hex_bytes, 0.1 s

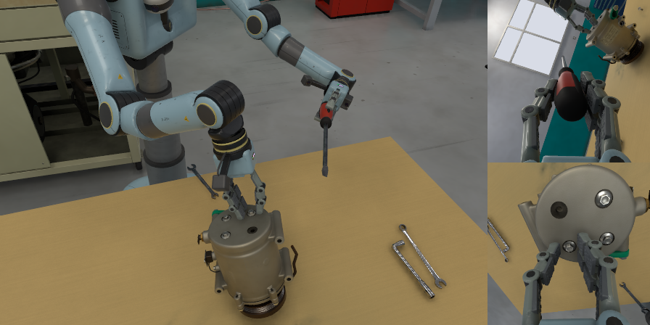R 20 591 541, 25 96 -16, -95 27 14, 24. L 217 571 853, -36 -14 -92, -28 96 -4, 30. Camera 824, 1 65 76, 100 -1 0

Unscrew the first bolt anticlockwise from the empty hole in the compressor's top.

8008008007FC808A89C4E800800800800800800FD7
